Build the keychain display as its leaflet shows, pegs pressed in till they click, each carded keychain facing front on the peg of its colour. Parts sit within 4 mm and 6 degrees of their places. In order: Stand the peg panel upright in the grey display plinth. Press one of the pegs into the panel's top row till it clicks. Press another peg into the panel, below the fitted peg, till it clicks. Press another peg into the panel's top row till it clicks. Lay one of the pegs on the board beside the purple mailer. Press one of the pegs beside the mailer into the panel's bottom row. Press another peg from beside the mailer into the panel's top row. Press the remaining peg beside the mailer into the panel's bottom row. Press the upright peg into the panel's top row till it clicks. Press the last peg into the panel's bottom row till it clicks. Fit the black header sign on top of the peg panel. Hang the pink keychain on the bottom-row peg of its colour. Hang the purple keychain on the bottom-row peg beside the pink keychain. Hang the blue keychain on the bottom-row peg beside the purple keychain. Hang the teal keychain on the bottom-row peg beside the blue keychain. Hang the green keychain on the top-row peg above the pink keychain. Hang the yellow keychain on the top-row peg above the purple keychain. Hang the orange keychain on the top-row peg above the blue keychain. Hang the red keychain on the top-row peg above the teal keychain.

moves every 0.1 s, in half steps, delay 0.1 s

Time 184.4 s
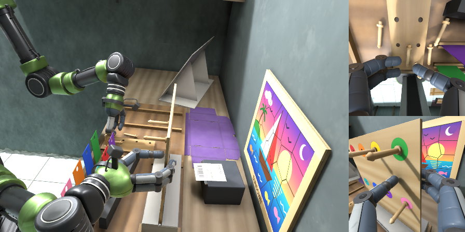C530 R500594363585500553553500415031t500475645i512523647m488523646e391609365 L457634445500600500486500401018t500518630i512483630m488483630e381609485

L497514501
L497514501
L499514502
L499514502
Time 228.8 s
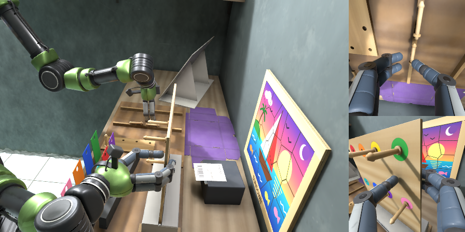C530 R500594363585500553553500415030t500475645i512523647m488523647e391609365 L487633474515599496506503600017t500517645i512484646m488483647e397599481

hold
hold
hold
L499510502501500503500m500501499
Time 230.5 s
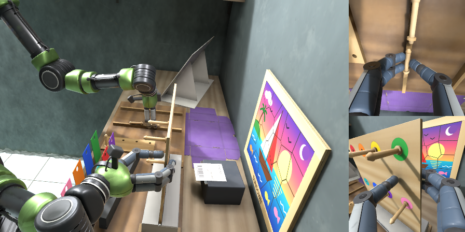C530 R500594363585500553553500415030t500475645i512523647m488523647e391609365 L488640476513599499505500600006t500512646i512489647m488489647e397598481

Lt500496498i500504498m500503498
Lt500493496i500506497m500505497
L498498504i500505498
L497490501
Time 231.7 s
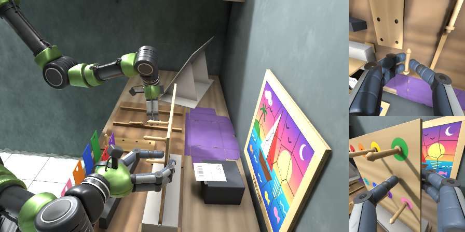C530 R500594363585500553553500415030t500475645i512523647m488523647e391609365 L491626458514594469508530595004t500511645i512491647m488490646e401595480

L508412368427506501500
L501406371428504502500
L495400375432502504500
L491396377434502508500
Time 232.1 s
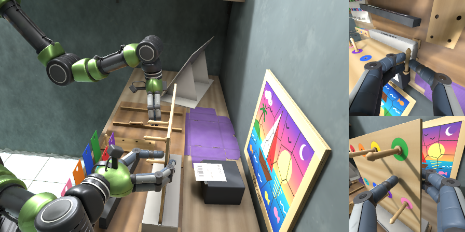C530 R500594363585500553553500415030t500475645i512523647m488523647e391609365 L492612436513575435510564576004t500511645i512491647m488490646e405591480

L488390380436502509500
L484390382437500511500
L485388385439500512500
L489394394443500513500
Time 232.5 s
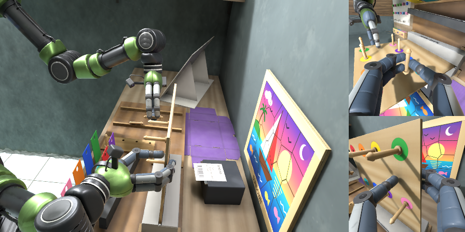C530 R500594363585500553553500415030t500475645i512523647m488523647e391609365 L491595417509550414506586551004t500511645i512491647m488490646e408588478

L500406407451500510500
L516434436467500507500
L528464465480500503500
L527484487
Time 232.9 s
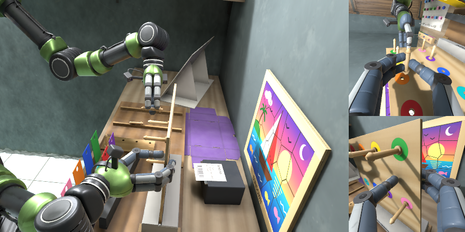C530 R500594363585500553553500415030t500475645i512523647m488523647e390609365 L491581402507528404501596528004t500511645i512491647m488490646e411584475

hold
hold
hold
hold
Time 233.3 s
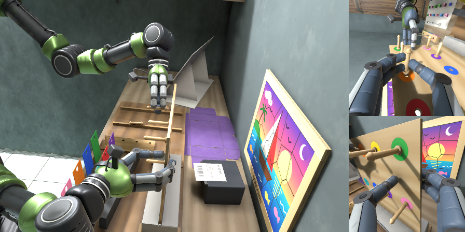C530 R500594363585500553553500415030t500475645i512523647m488523647e390609365 L494580401507526404501597526004t500511645i512491647m488490646e413581474

L499502502
L502504501
L506504501
L506500501
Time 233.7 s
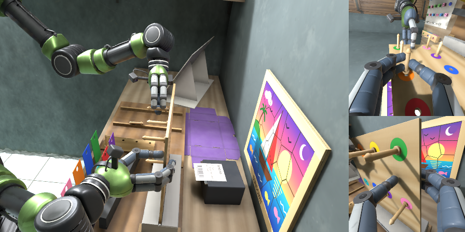C530 R500594363585500553553500415030t500475645i512523647m488523647e390609365 L495580401507526404501597526004t500511645i512491647m488490646e413581474

L508498502
L508498502
L508498502
L506498501
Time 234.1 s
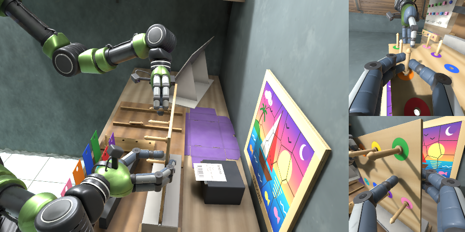C530 R500594363585500553553500415031t500475645i512523647m488523647e390609365 L496580401507526404501597526004t500511645i512491647m488490646e414579474

Ri500499500 L504498502
hold
hold
Ri500497499m500498499
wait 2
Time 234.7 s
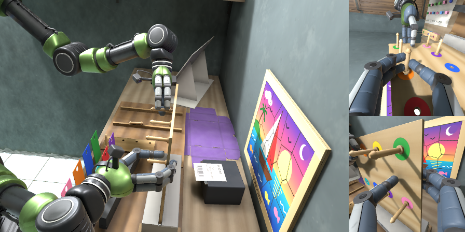C530 R500594363584500554554500416031t500475645i512524647m488524647e391609365 L497580401507526404501597526004t500511645i512491647m488490646e415578474

Ri500497499m500498499 Lt500488495i500511495m500509497
R493498501 L499498502t500480490i500517491m500515493
R488498501i500497499m500498499 L502498501t500477487i500520489m500519491
R486498501i500496499 L504498502
R483498502m500497499 L506498501
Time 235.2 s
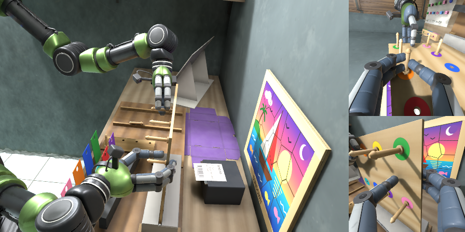C530 R500594363584500554554500416032t500475645i512524647m488524647e391609365 L497580401507526404501597526002t500510644i512491646m488491646e415578474

R481498501
R479498500i500494499m500495499 L508496502
R479498500 L510496503
Ri500491498m500492498
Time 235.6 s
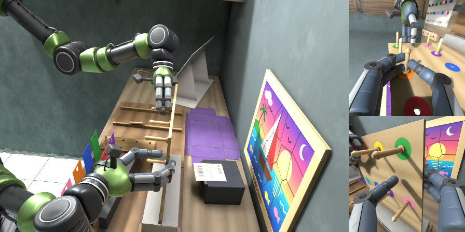C530 R499594363584500554554500416034t500475645i512527648m488527647e390609365 L497581401506526404501597526002t500509644i512491646m488491646e415578474

R482498499i500490497 L510496503
Ri500488496m500489497
Ri500487496m500488497
R489498499i500486495m500487496 L504498505
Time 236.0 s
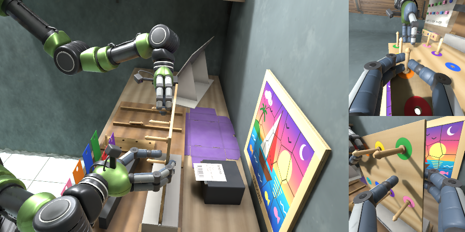C530 R499594364584500554554500416036t500475645i512528648m488528648e390609365 L498580401506526404501597526002t500509644i512491646m488491646e416577474

R496498500i500485495m500486496 L500498504
R500498500i500485495m500486496 L496498503
R503498499i500486496m500487496 L494496503
R502498501i500488496m500489496
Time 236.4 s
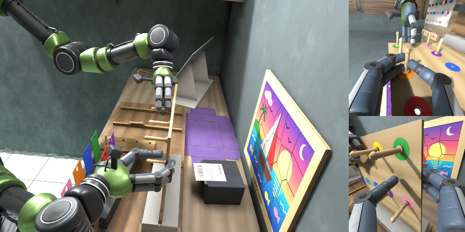C530 R500594363584500554554500416030t500475645i512523646m488523646e391609365 L497581401507526404501597526002t500509644i512491646m488491646e415578474

Ri500490497m500491497
Ri500493498m500494498
Ri500495499m500496499
Ri500497500m500497500
Ri500498500m500498500
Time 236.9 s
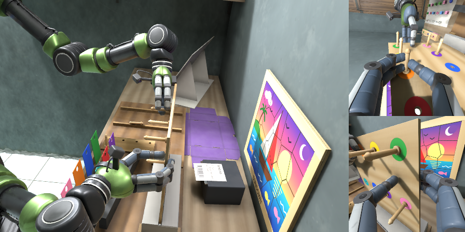C530 R500594363584500554554500416025t500475645i512518645m488518645e391609364 L497580401507526404501597526002t500509644i512491646m488491646e415578474

R492498502i500499500m500499500 Lt500473484i500523488m500522488
R491498504i500499500m500499500 Lt500472483i500524487m500523488
R487498502i500499500m500500501 L499498502
R485498503i500499500m500500501 L502498501
R480498503i500500499m500501500 L505498503
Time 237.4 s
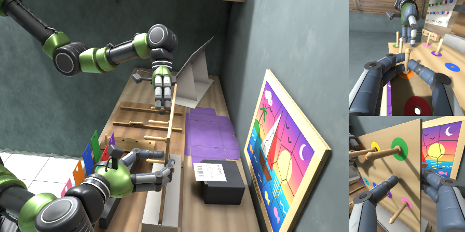C530 R500594363584500554554500416028t500475645i512520646m488521647e391609365 L497580401507526404501597526001t500509644i512491646m488491646e415578474

R478498504i500499499 L510498503
R476498503 L512498502
R475498500 L514496503
R476498498i500492498m500492498 L514496503
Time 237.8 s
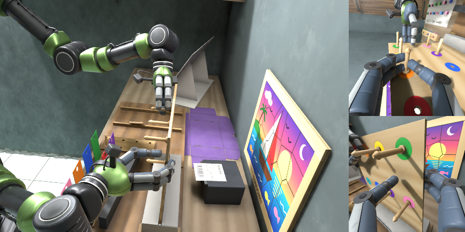C530 R499594364584501554554500416035t500475645i512528648m488528648e390609365 L497580401506526404501597526001t500509644i512491646m488491646e415578474

Ri500489497m500490497
R479498498i500487497m500488497
Ri500486496m500486496 L510496503
R483498498i500484495m500485495 L507496504
R493498496i500483495m500483495 L503496504
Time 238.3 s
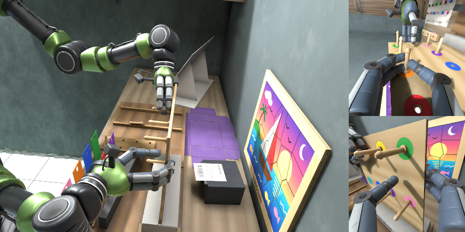C530 R498594364584501555555500416038t500475645i512530648m488530648e390609365 L498581401506526403501597526001t500509644i512491646m488491646e416577474

R502498496i500482494m500482494 L498496504
R506498497i500483494m500483494 L494496503
R505498498i500485495m500486495 L492496502
hold
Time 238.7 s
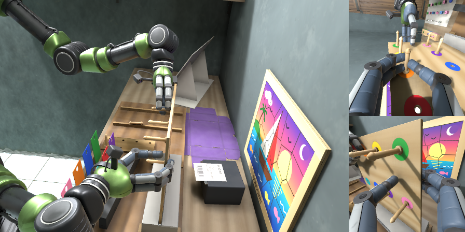C530 R500594363584500554554500416027t500475645i512520645m488520645e391609365 L497581401507526404501597526001t500509644i512491646m488491646e415578474

Ri500493498m500493498
Ri500496499m500495499
Ri500498500m500497500
Ri500499501m500499501
Ri500500501m500500501 Lt500478488i500519491m500518491
Ri500501501m500501501 Lt500492497i500507498m500506498
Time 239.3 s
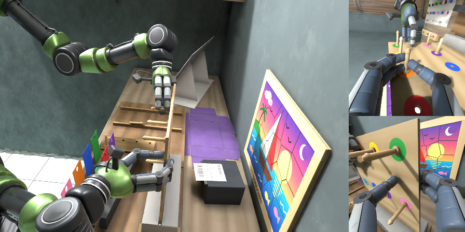C530 R500594363584500554554500416024t500475645i512516644m488517644e391609365 L497580401507526404501597526001t500509644i512491646m488491646e415579474

Ri500501501m500501501 L495496502t500501500i500499500m500499500
Ri500502501m500502501 L494496506t500502500i500498500m500498500
Ri500502500m500502500 L491496516t500503500i500497500m500497500
Ri500503500m500502500 L482500547505500498500t500503500i500496500m500496500
Ri500503500m500503500 L471510580513500493500
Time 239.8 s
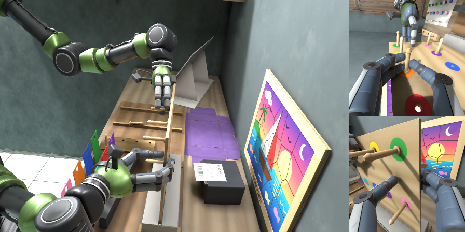C530 R500594363584500553553500416027t500475645i512519646m488520646e391609365 L497580401507526404501597526007t500513645i512489647m488489646e415579474

L461542606529498488500t500502500i500496500m500497500
Ri500502500 L455578617543496483500t500502500m500498500
L457606618554494479500m500498500
L462618621561492476500t500502501
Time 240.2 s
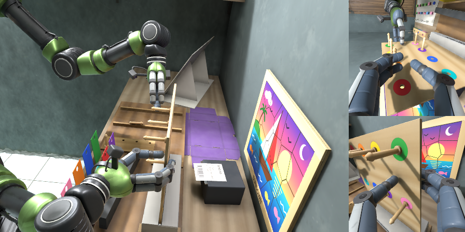C530 R500594363585500553553500415030t500475645i512522646m488522646e391609365 L492585415510537407506593537014t500515645i512485647m488485647e410586479

L465620624567492477500
L465616629570492479500
L460610633573490483500
L452602635576488486500
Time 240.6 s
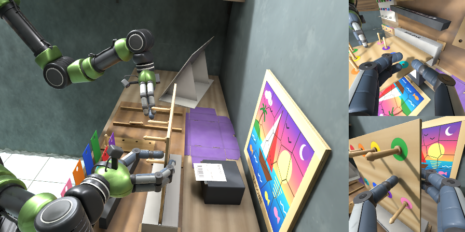C530 R500594363585500553553500415030t500475645i512523646m488522646e391609365 L487605435520563425514574566017t500517646i512484647m488484647e399597483

L444594638580488491500
L436586640582486494500
L429576641585484503500
L427570636582482508500
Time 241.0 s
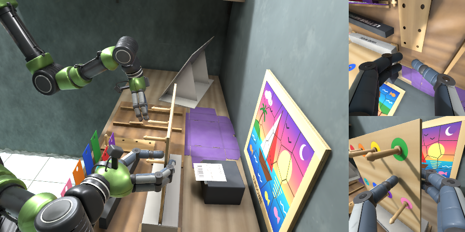C530 R500594363585500553553500415030t500475645i512523646m488523646e391609365 L480621457529586458513540591017t500517646i512484647m488484647e387605484

L445564602566486522500
L469560565545492531500
L488542530523496528500
L495524513
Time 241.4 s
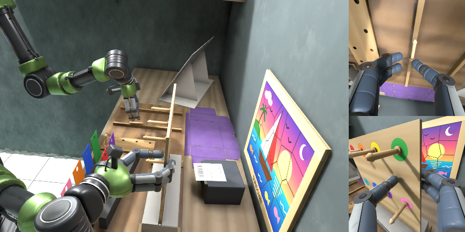C530 R500594363585500553553500415030t500475645i512523646m488523646e391609365 L471632475523597495504504600017t500517646i512484647m488484647e381609484

L497508505
R496496503
hold
hold
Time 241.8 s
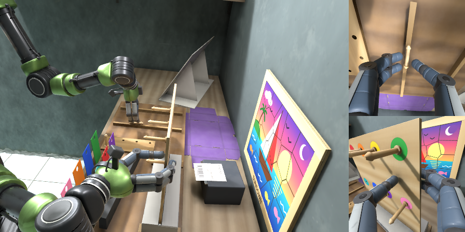C530 R500594363585500553553500415030t500475645i512523646m488523646e391609365 L470635477515599500503500600017t500517646i512484647m488484647e383608484

hold
L502512501t500499500i500501500m500501500
L504522502
L504528502
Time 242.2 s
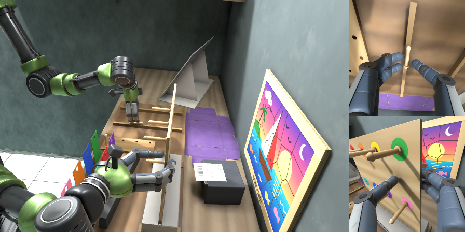C530 R500594363585500553553500415030t500475645i512523646m488523646e391609365 L470635477515599500503500600016t500517646i512484647m488484647e383608484

L504526502
hold
hold
hold
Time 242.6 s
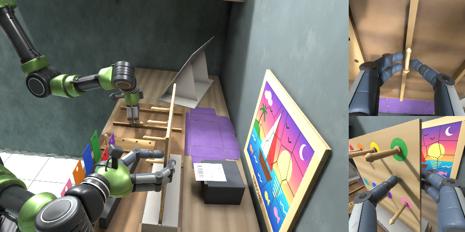C530 R500594363585500553553500415030t500475645i512523646m488523646e391609365 L471640477515599500503500600015t500516646i512485647m488484647e383608484

L497500501
hold
hold
hold
